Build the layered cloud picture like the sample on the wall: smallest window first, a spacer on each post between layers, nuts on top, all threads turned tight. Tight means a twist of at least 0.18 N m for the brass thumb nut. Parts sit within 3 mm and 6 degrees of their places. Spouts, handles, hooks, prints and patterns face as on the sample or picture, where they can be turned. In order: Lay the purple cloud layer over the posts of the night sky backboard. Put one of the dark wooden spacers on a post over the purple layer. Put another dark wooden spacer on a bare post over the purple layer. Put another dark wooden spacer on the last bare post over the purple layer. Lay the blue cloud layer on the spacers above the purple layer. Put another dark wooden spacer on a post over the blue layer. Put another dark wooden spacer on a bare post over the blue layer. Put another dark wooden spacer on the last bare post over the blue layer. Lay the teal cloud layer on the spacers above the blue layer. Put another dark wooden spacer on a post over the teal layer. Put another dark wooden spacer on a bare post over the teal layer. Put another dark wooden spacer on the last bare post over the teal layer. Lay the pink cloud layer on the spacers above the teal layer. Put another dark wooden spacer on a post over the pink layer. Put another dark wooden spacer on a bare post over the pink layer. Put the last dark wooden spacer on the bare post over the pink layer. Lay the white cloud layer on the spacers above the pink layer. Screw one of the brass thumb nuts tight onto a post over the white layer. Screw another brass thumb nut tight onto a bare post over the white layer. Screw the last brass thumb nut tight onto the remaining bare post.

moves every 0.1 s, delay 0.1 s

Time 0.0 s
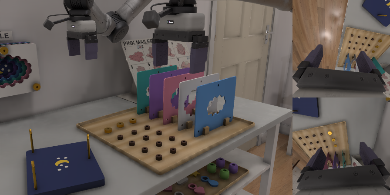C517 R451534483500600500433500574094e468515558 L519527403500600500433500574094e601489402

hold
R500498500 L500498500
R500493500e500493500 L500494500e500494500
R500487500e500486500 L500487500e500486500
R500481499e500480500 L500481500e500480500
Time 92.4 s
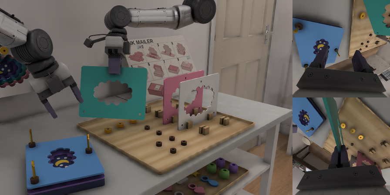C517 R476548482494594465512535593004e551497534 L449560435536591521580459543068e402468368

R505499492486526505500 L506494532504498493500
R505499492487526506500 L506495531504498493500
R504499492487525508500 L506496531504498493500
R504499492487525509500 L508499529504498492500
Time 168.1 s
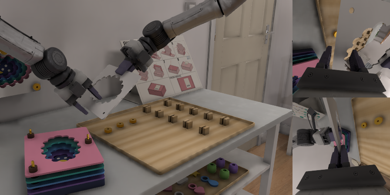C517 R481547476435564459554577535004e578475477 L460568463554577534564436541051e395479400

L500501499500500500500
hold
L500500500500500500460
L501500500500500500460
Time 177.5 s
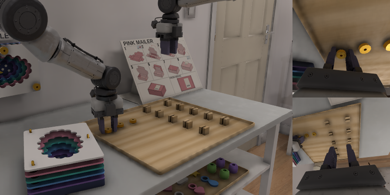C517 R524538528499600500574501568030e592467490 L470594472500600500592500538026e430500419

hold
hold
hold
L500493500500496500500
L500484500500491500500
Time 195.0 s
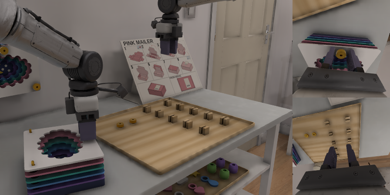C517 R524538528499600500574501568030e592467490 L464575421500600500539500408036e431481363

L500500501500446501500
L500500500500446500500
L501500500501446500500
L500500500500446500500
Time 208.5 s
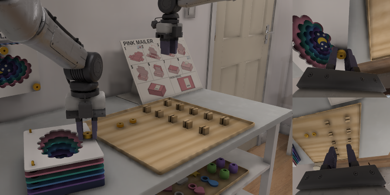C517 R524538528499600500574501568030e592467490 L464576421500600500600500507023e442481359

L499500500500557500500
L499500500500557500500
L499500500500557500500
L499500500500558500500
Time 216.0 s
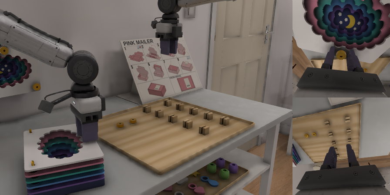C517 R524538528499600500574501568030e592467490 L464576421500600500448500585036e398484405

L501500499500471500500
L500500499500465500500
L500500500500468500500
L500500500500476500465
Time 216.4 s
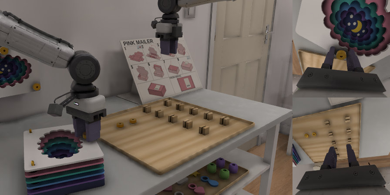C517 R524538528499600500574501568030e592467490 L464576421500600500419500559036e401484398

hold
hold
hold
L500500500500501500500
hold
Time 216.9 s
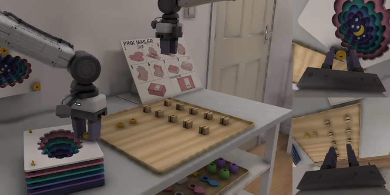C517 R524538528499600500574501568030e592467490 L464576421500600500411500546036e402483394

hold
hold
hold
L500500501500506500500
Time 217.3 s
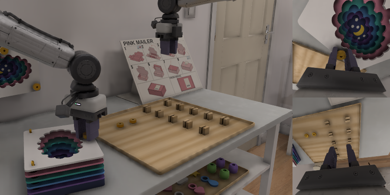C517 R524538528499600500574501568030e592467490 L464576421500600500412500547024e402483394

L500500501500510500500
L500500500500508500500
L500500500
hold
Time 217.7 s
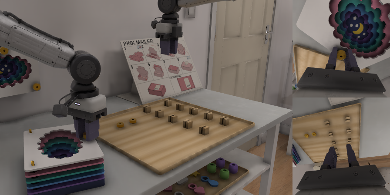C517 R524538528499600500574501568030e592467490 L464576421500600500416500554024e402484395

L500500500500502500500
hold
hold
L500500500500501500511
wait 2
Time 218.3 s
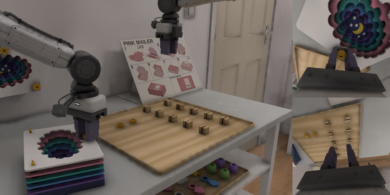C517 R524538528499600500574501568030e592467490 L464576421500600500416500554024e402484396

L500500500500501500500
hold
hold
hold
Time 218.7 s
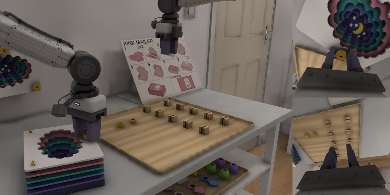C517 R524538528499600500574501568030e592467490 L464576421500600500417500555035e402484396

hold
L500494500500494500500
L500489501500486500505
L501485503500475500500
L502483507500465500500
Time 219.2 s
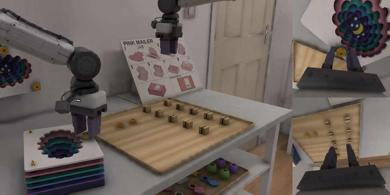C517 R524538528499600500574501568030e592467490 L464573421500600500410500544035e402483394

L503481512500456500500
L504481517500449500500
L506489525500446500500
L509498532500446500500
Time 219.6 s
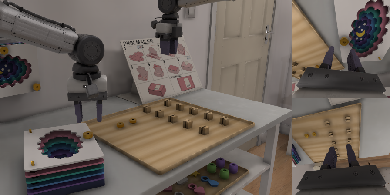C517 R524538528499600500574501568030e592467490 L466565427500600500402500479040e406482384

L510504538500445500500
L510506538500445501500
L509509536500446501500
L509511536501445500500
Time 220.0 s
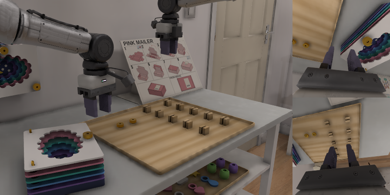C517 R524538528499600500574501568030e592467490 L470568444500600500455500411040e423491385

L509514535501445500500
L509515534500445500500
L509516534500446500500
L508516534500446500500
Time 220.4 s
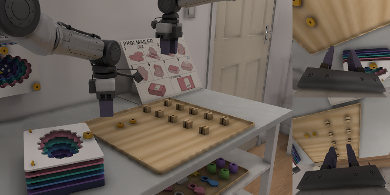C517 R524538528499600500574500568030e592467490 L473574459500600500532500405040e441498389

L508516534500446501500
L509516534500445501500
L509515532500445500500
L507514529501446500500
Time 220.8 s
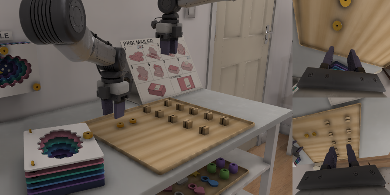C517 R524538528499600500574500568030e592467490 L476580471500600499585500448040e457501397

L506512525500446501500
L506509522500448501500
L505507517500459500500
L502506512501472500500
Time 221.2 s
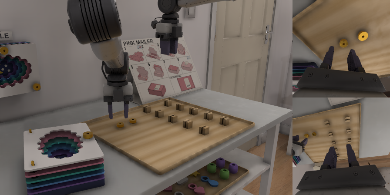C517 R524538528499600500574500568030e592467490 L479585481500600500598500521040e475500408

L500503506500486500500
hold
hold
hold
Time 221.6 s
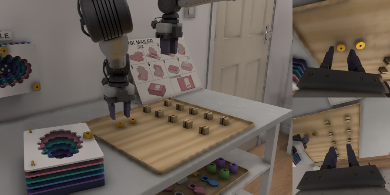C517 R524538528499600500574501568030e592467490 L479586483500600500592500538040e481499413

L500505500
L500511500
L500516500
L500517499501500501460
L501513500
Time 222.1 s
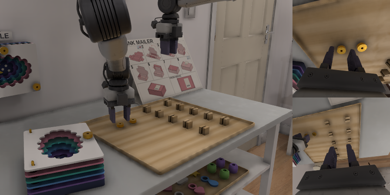C517 R524538528499600500574501568030e592467490 L479590483500600500592500538040e479500415

L501508500500500500500
hold
L499501500
hold
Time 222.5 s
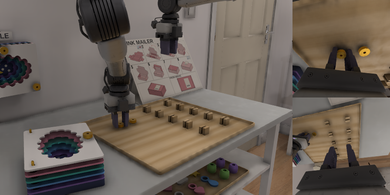C517 R524538528499600500574501568030e592467490 L479594483500600500592500538024e479500417

hold
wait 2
L500493499500497500500
L499483499500493500500
L498471497500487500500
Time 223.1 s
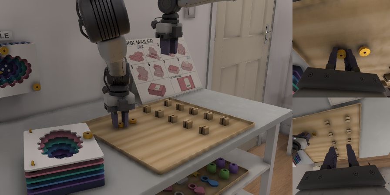C517 R524538528499600500574501568030e592467490 L479593483500600500592500539023e479500416

L495461495500482500500
L487456488500477500500e518491473
L479457480500474500500e517489470
L472463472499472500500e515488471
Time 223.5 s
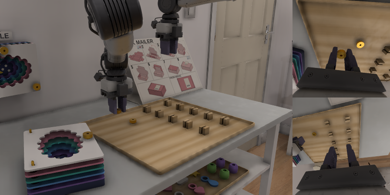C517 R524538528499600500574501568030e592467490 L475576480500600500577500564023e488496404

L469469469499471500500
L464478466500472501500
L461486464500472501500
L460495462500472500500
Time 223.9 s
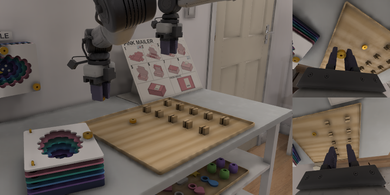C517 R524538528499600500574501568030e592467490 L464565468500600500549500587023e492492396

L460501462500472500500
L460504462499472500500
L460504462499472500500
L461504463500472500500
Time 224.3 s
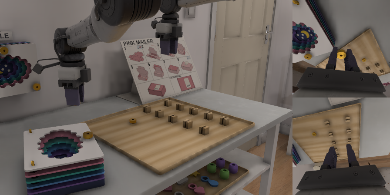C517 R524538528499600500574501568030e592467490 L447564452500600500511500599023e493490391

L461504462500472501500
L463504465500472501500e494503500
L467504469500473500500
L475503477500479500500
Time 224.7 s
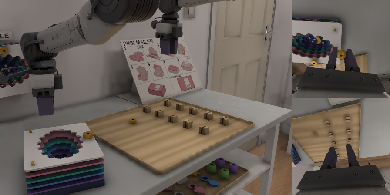C517 R524538528499600500574501568030e592467490 L432566437500600500470500595023e492490390

L484502485499486500500
L493501493499493500500
hold
L500500500
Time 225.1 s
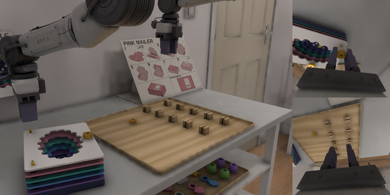C517 R524538528499600500574501568030e592467490 L424567429500600500449500586023e490492392

hold
hold
L500502500
L500504499
L500505499
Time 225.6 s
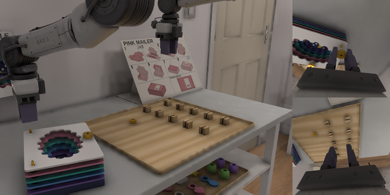C517 R524538528499600500574501568030e592467490 L424567429500600500449500586023e490492392

L500505500
L500505501
L500505501
L500505500
